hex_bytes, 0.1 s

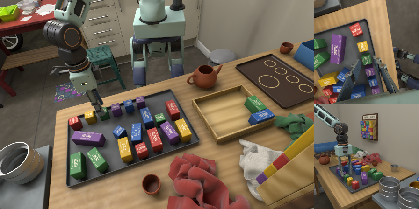R -258 477 422, 0 100 -1, -32 1 95, 44. Camera 1352, -6 75 65, 100 8 0

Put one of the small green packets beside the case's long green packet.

800802838800800800AD7
